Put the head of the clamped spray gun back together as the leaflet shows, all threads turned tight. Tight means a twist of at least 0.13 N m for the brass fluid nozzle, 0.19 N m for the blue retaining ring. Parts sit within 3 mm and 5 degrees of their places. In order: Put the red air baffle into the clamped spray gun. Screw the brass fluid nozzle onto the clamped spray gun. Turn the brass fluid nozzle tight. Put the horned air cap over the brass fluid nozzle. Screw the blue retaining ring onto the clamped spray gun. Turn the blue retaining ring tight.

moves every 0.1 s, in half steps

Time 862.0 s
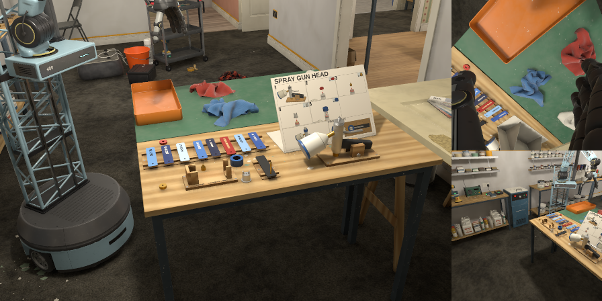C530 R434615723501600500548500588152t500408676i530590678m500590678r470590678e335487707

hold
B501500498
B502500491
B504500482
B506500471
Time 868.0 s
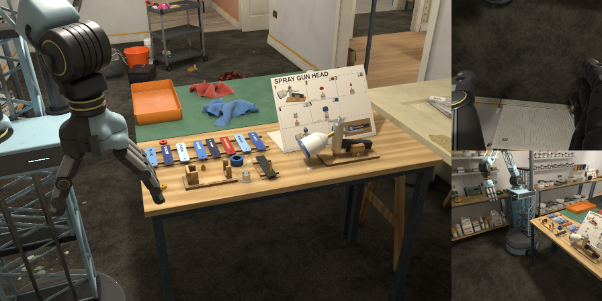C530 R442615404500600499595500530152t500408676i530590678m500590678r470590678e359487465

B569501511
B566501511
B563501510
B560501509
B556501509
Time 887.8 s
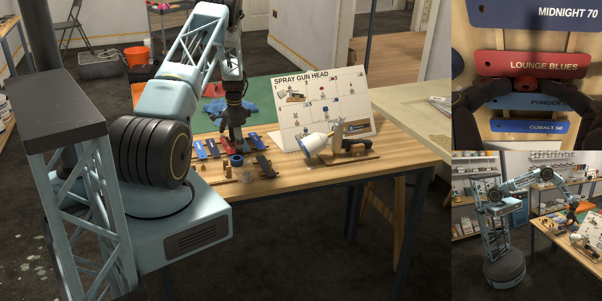C530 R506706619500600500479500598040t500467657i530624657m500530660r470624657e495557536

R499500504t500507498i500493506m500489496r500493506
R499500506t500506498i500492506m500491497r500492506
R499500506t500498502i500505496m500504503r500505496
R499502506m500507503
R499502506t500496502m500508503
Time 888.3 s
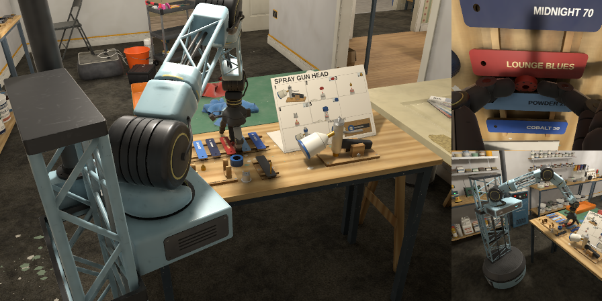C530 R505706620499600500478500598032t500470657i530622659m500526659r470622659e495558537

R499504506m500504501
R499504506m500501500
Rm500499500
R500504502m500499500
R500504500
Rt500500501
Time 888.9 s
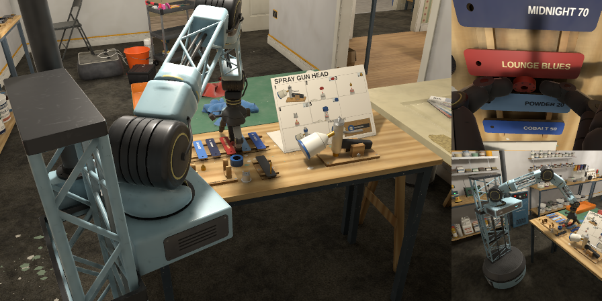C530 R505706621500600500478500598037t500468658i530625657m500528660r470625657e495559537

Rt500501501
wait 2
R500504498502498500500t500504500m500497500
Rt500505500m500495500
hold
Rt500504500m500495500
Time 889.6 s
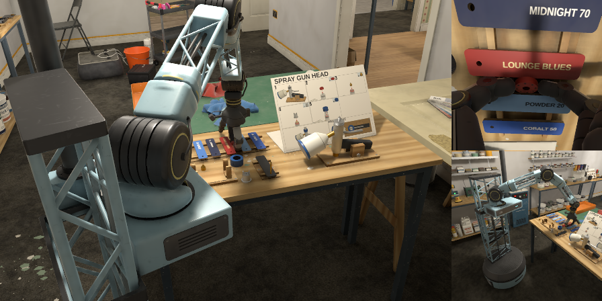C530 R505707621500600500478500597030t500472658i530625657m500525660r470625657e495559537

Rt500500499i500499500m500498499
Rt500502498i500496503m500494497r500497503
Rt500504497i500493506m500490495r500492506
Rt500505498i500492506r500491508
R500502500500502500500t500506498i500492506m500490496r500492506
Ri500492506r500492506
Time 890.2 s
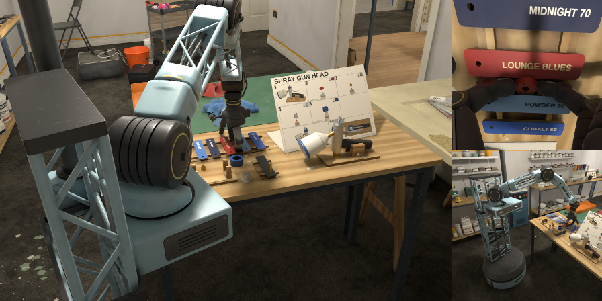C530 R505707621500600500478500598028t500472657i530616664m500523659r470616664e495559537

Ri500492505r500492506
Ri500492505r500492505
Rt500506498i500492505r500492505
R500500500i500492505r500494504
R498498498i500492505r500492504
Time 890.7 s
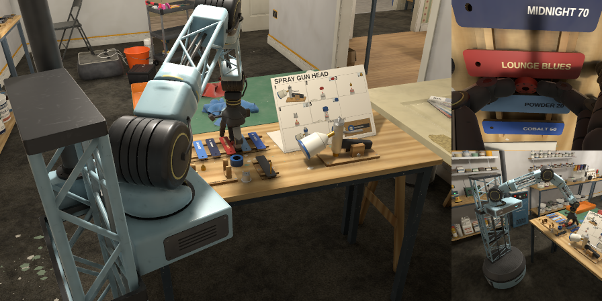C530 R505707622500600500478499598028t500472657i530606670m500523659r470608670e495559537

R497496496i500492505r500494504
R495496497i500491504r500496502
R494496497i500494503r500495503
R492492497i500495502r500497501
R490488497i500496502m500491497r500497501
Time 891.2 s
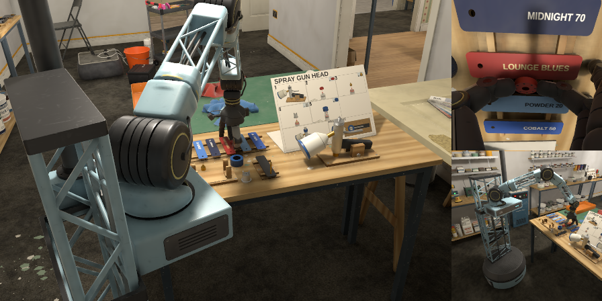C530 R504706621500600501479499598027t500472657i530598675m500523659r470601674e494557537

R490482497
R485482496r500496502
R483482494
R481486495r500495502
R481490497
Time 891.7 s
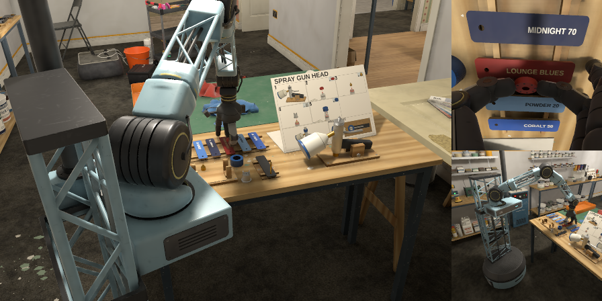C530 R500702620500600500478500598028t500472657i530595676m500523659r470596676e492553536

R485496496
hold
hold
hold
R500472500
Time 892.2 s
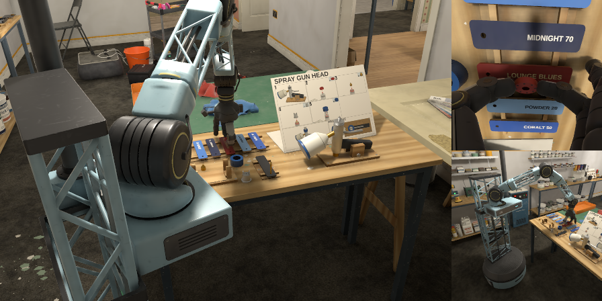C530 R498701620500600500478500598028t500472657i530595676m500523659r470594676e491553536

R502442500500498500500
R510408497503494495500
R519396491505490491500
R535392487508488487500
R552398481508486487500
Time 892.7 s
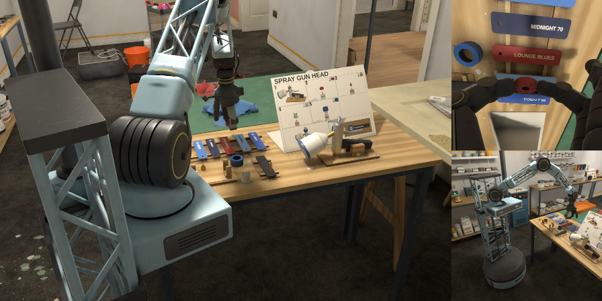C530 R502681619505600504473498596028t500472657i530595676m500523659r470594676e489537528

R571410474508484485500
R580420469509482481500
R586432462509482479500
R589438457509480479500
R597448454507482477500
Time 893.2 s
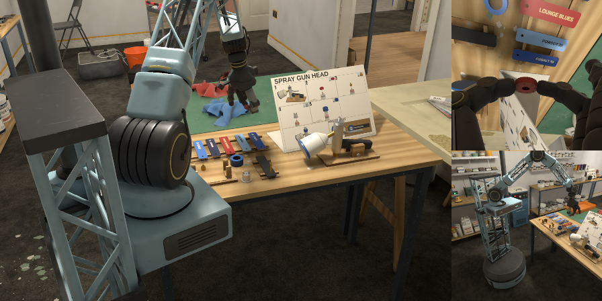C530 R522661611519597514458495590028t500472657i530595676m500523659r470594676e490520514

R596454452507482477500
R597460454507482477500
R603466456507484479500
R610476461505486481500
R610482467504488483500
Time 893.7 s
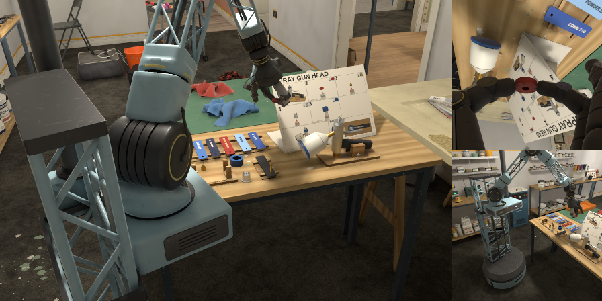C530 R547651600533591524444499583028t500472657i530595676m500523659r470594676e492511504

R612486474503492490500
R616488478501496494500
R619490482
R619494484
R617498486
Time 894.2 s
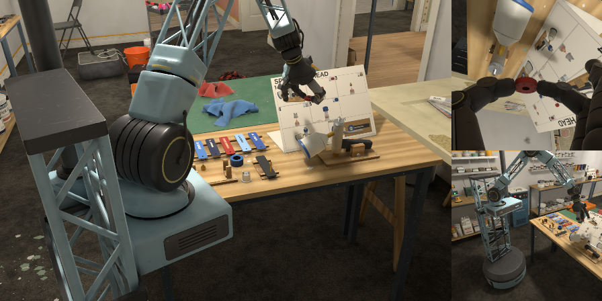C530 R576649595537589526441501581028t500472657i530595676m500523659r470594676e507513500

R617502486
R609510485
R593520485
R555532488
R522538495
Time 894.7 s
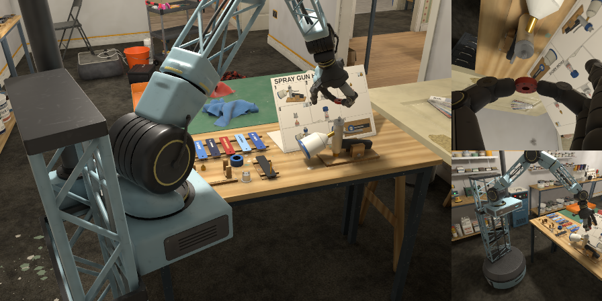C530 R601652591537589526441501581028t500472657i530595676m500523659r470594676e523521497

R500526500502500498500
R498510500
hold
hold
hold
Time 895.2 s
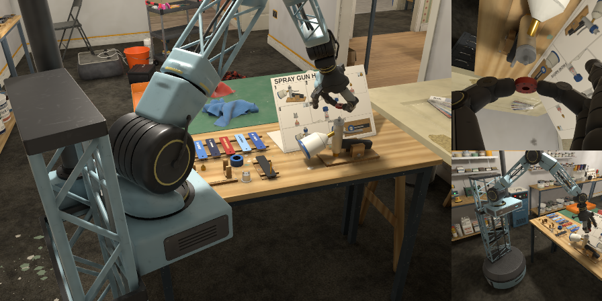C530 R601656591538589526441501581028t500472657i530595676m500523659r470594676e523523498

R500520498
R501540494
R501548496
R502534498
R500514500
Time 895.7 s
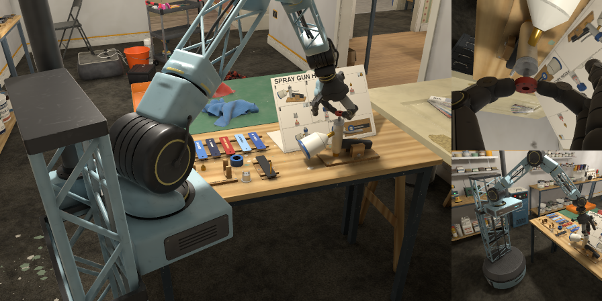C530 R601663590538589526441501581028t500472657i530595676m500523659r470594676e524526501

hold
R500500500
hold
hold
R500508500
R500516500
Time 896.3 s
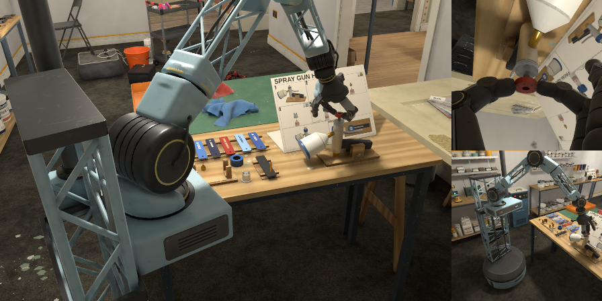C530 R601664590538589526441501581028t500472657i530595676m500523659r470594676e524527502

R500514500
hold
R500498498
hold
hold
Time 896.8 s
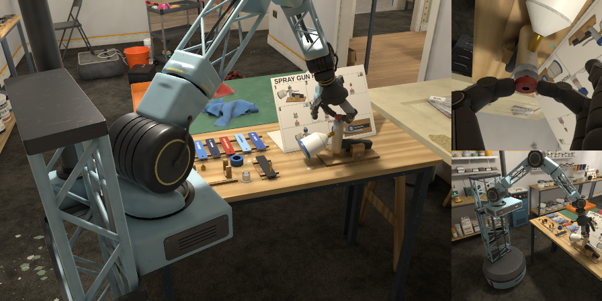C530 R601666590538589526441501581028t500472657i530595676m500523659r470594676e524528503

R500506500
R500510500
R500514500
R500514500
hold
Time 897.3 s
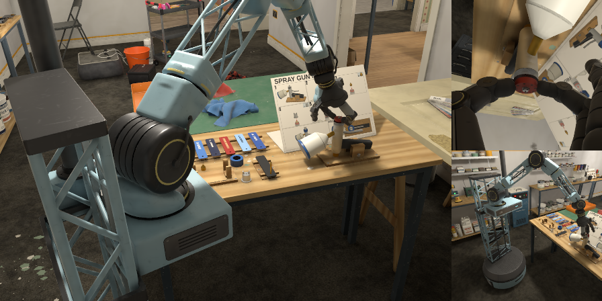C530 R601668590538589526441501581028t500472657i530595676m500523659r470594676e525529504

hold
Rt500504499m500492497
R500504500498498500500t500502500m500497499
R500502500t500499500m500500501
R502502500500500502500m500501500
R500500500t500499500
R500494498500500500500t500499499m500501499
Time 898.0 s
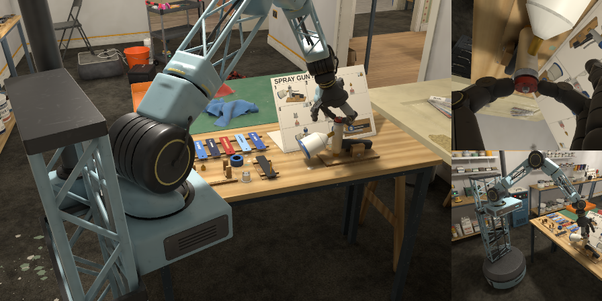C530 R601669590537589526441501580031t500471657i530595676m500525660r470594676e526529503

R496472499t500497499m500503499
R488450500t500496500m500504500
R453454496496494501500i500502499m500503500r500502499
R410476492492488503500t500499501i500515492r500515492
R384500492488482504500i500517491m500501501r500517491
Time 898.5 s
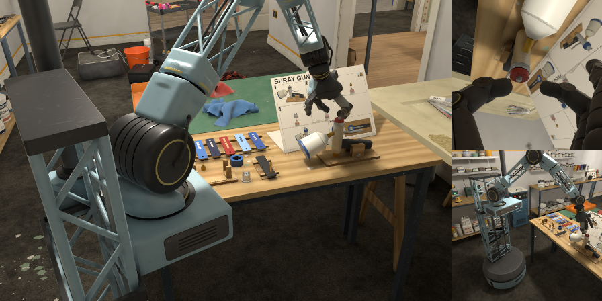C530 R592661590536590525437503578038t500467657i530598675m500529659r470597675e520522500

R380508490486480502500i500517490r500517490
R382514490484476502500i500516489r500516489
R382516492482474504500i500513490r500514490
R384518490483472506500i500510492r500511492
R384520490483472506500
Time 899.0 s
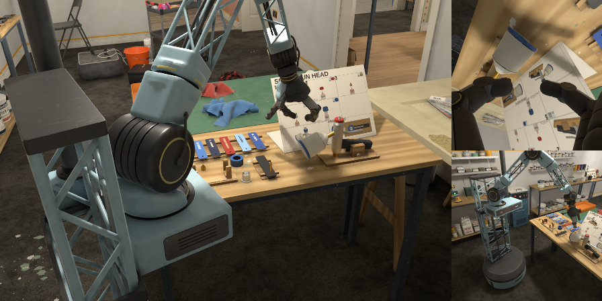C530 R562664587529594520422510562038t500468658i530622660m500529660r470623659e510516501

R384520490483470506500i500503497r500502498
R382520492483468508500
R384522490483466508500r500502498
R385522490483466508500i500503497r500503497
R384522492485466508500
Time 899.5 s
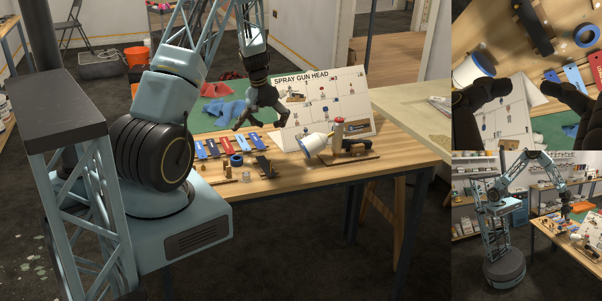C530 R533670585519597513408513536038t500468658i530622660m500529660r470622659e505515502

R384522494485468510500
R384524492487468510500r500504496
R384526492487468512500
R385530490489468512500
R387534489489470512500
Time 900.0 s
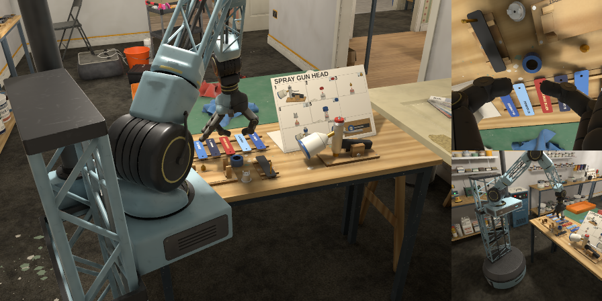C530 R504676582509599506401508508038t500468658i530622659m500529660r470622659e503517506

R388538491491472509500
R390542493491476509500
R400550492493478509500
R416556491495482507500
R443554494497488505500
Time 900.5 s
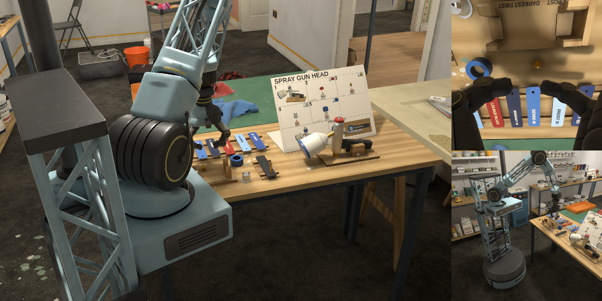C530 R478688580501600501401502486038t500468658i530622659m500529660r470622659e499525516

R465544497499492504500
R490526499
R498510500
R500500500
hold
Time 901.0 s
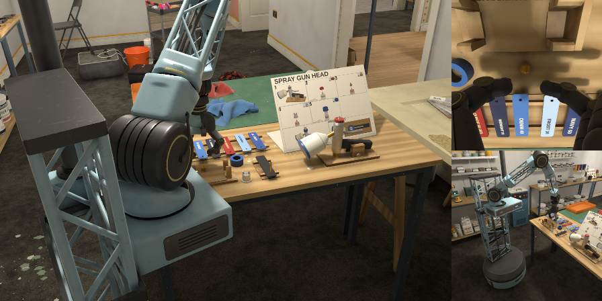C530 R473694580500600500401500483038t500468658i530622659m500529660r470622659e498530520

hold
hold
R502516500t500502500i500502498m500498500r500503498
R502534500t500501500m500499499
R502546500t500503499i500501499m500496498r500501499
R502546500t500501500i500503497m500499500r500501499
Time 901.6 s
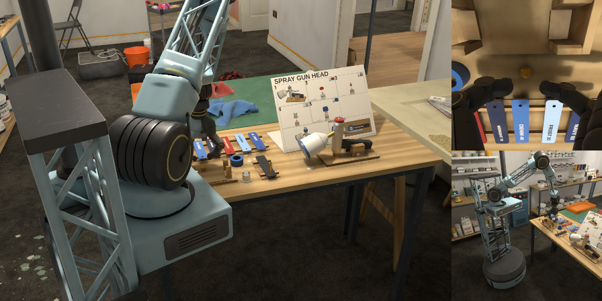C530 R474700580500600500401499483035t500469657i530621660m500528659r470624658e498533522

R502544498
R502540498t500502499i500502498m500496499r500498502
R500534500t500501500i500504496m500499500r500501499
R500524500i500504496m500499500
Rt500503500i500502498m500496499r500499501
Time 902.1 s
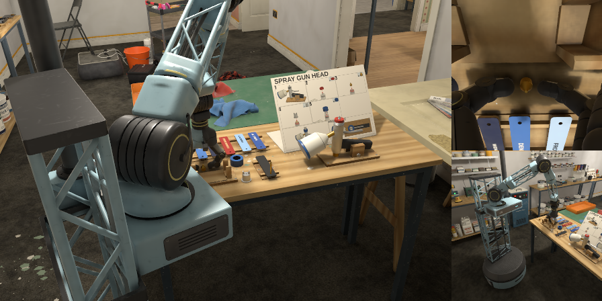C530 R474709580500600500401499483031t500471657i530620661m500525659r470623658e497540527

R500504500t500500501i500504496m500501501r500501498
Rt500502500i500503497m500496499r500501499
Rt500500501i500503497m500502501r500503497
Ri500504497r500503497
R500500500500498500500t500503501i500506495m500498501r500504496
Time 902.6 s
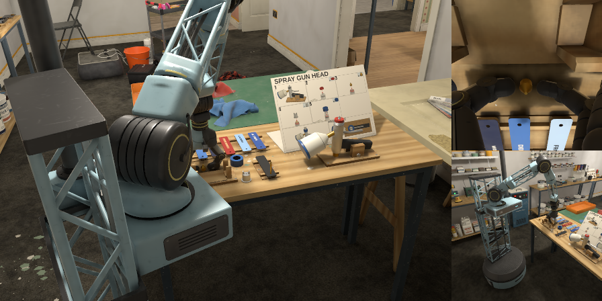C530 R474709580500600500401500483029t500472658i530620661m500525660r470621660e497540527

Rt500505500m500496500
R500502500i500504496m500495500r500504496
Rt500504500m500495500
R500504498t500503500m500495500
Rt500503500m500495500
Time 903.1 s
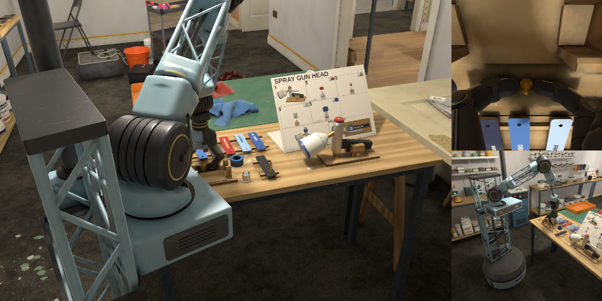C530 R474709580500600500402500482017t500477657i530624657m500518660r470620661e497540527

Rt500503500m500495500
R500506500t500503501m500499501
Rt500499500i500499501m500498499r500504497
R500506500500502500500t500501499i500495505m500496498r500501499
Rt500503498i500493506m500493496r500496503
